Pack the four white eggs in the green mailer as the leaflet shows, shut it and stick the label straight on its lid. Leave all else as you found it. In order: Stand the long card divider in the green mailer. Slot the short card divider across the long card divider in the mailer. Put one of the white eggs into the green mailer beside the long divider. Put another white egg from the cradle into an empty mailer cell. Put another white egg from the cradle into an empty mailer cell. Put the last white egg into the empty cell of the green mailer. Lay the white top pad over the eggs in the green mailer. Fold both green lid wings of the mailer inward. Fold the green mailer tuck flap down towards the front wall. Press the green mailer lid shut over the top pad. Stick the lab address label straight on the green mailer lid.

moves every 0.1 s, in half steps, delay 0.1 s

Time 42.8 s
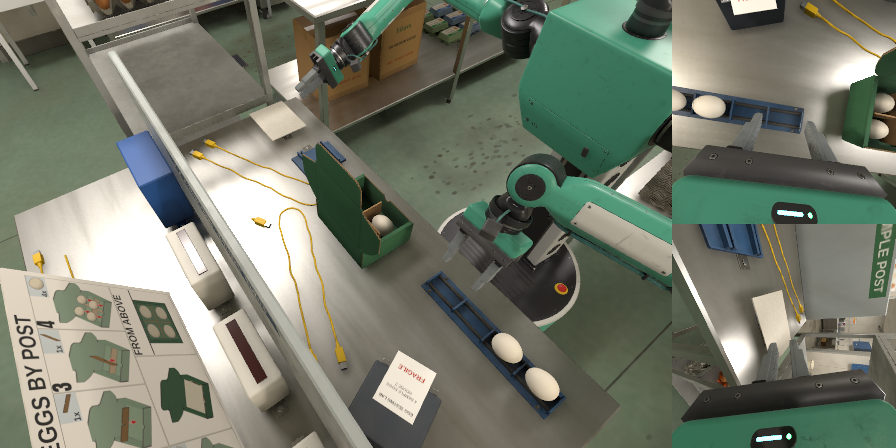C553 R473662483426542448465409476018e572622582 L558658334465591477443499582063e652614291

L567502412498500504500
L567502414498498504500
L558502427
L543502448498500500500
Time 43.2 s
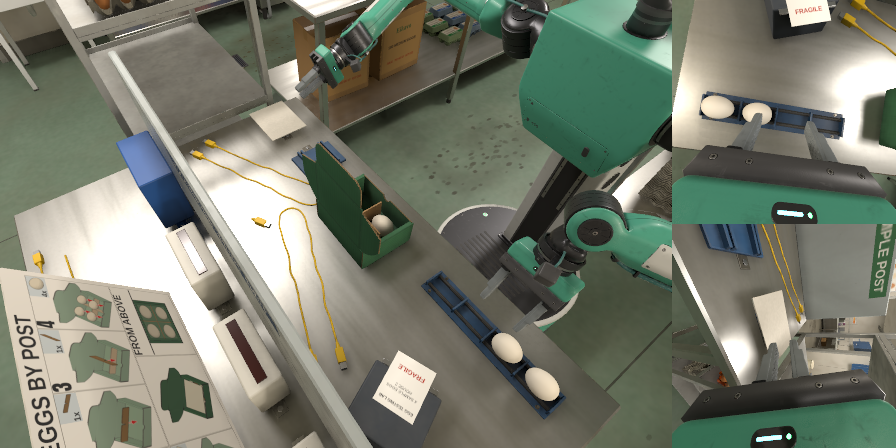C553 R473662483426542448465409476018e572622582 L572659316463590475443499582063e675616286

L524500471498500500500
L509500488
hold
L502498500
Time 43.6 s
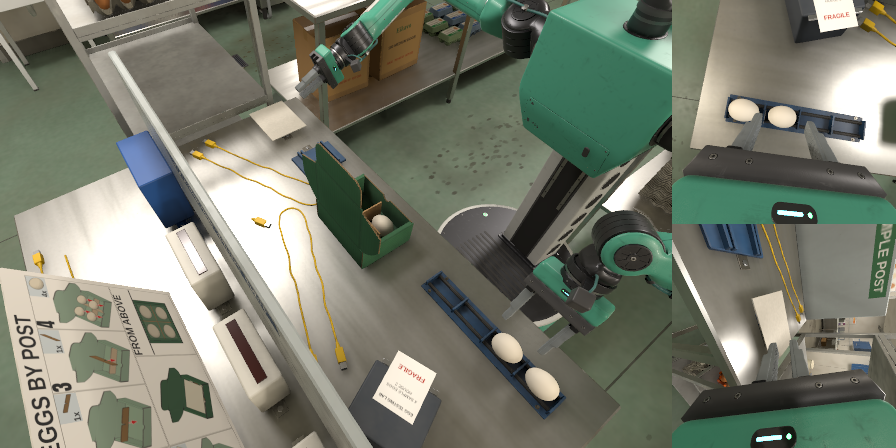C553 R473662483426542448465409476018e572622582 L577659308463589474443500582063e684618286

hold
hold
hold
L500508500
L500520498
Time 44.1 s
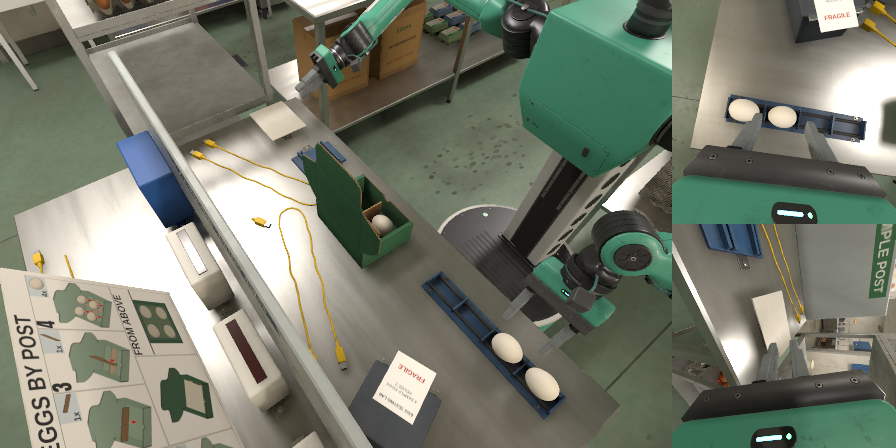C553 R473662483426542448465409476018e572622582 L577659308463589474443500582063e684618286

L500536496502502498500e498506500
L500546496e498506500
L500544498
L500538498
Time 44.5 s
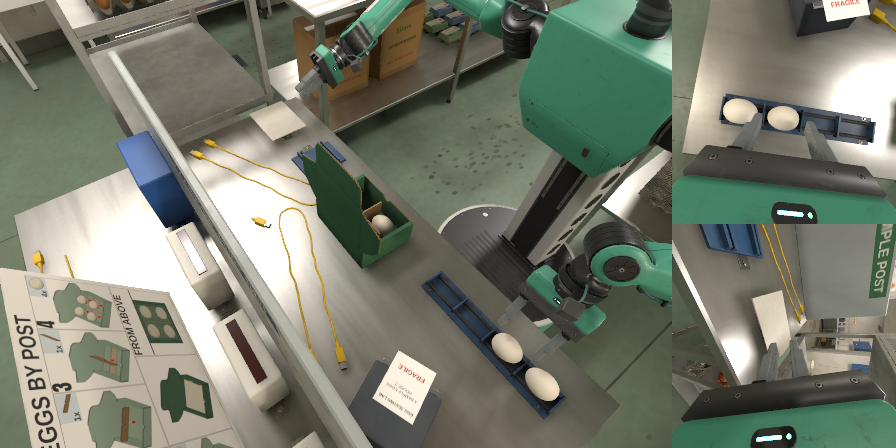C553 R473662483426542448465409476018e572622582 L577666307464590475443500582063e684619286

L502528500
L502518500
L502508500
hold
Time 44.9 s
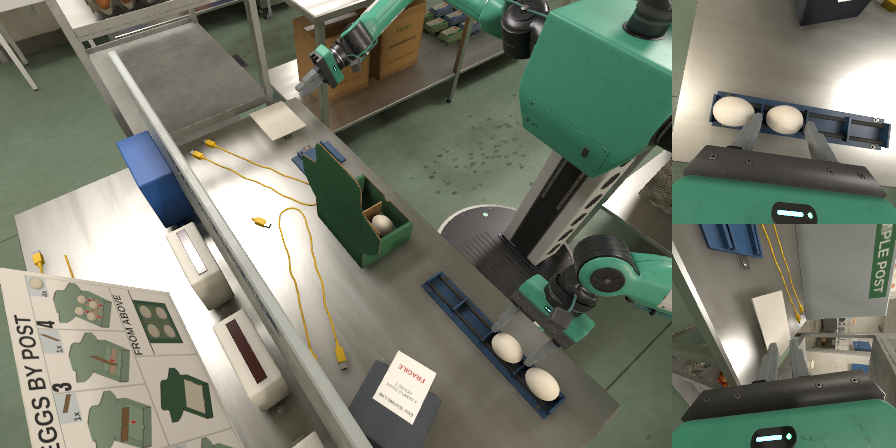C553 R473662483426542448465409476018e572622582 L577672307464590475444500583063e684621286

hold
L502498500500500500497
hold
L502498500500500500497
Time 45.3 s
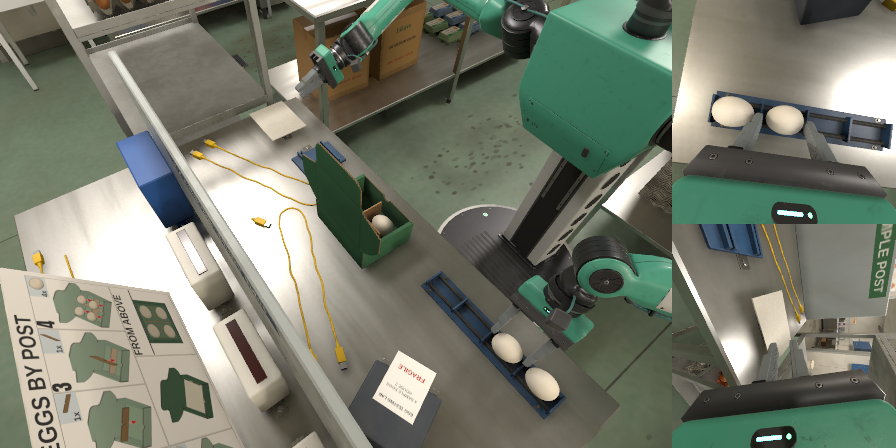C553 R473662483426542448465409476018e572622582 L577673307464590475443500582060e684622286

hold
L502498500500500500497
hold
L502498500500500500497
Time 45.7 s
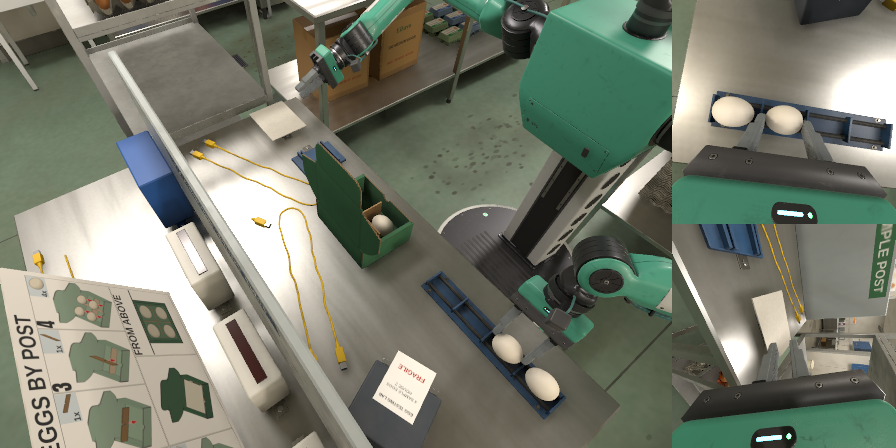C553 R473662483426542448465409476018e572622582 L577673307464590475443500582055e683622286

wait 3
L502490500
L502478502
L496462508
L485448517
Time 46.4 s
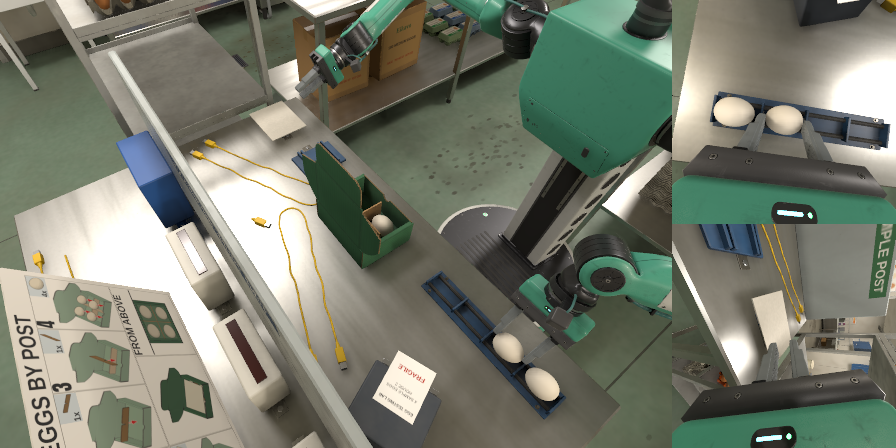C553 R473662483426542448465409476018e572622582 L577671307464590475443500582054e683621286

L466442536
L451446553
L438456567502500502500e411472511
L432466570504500502500
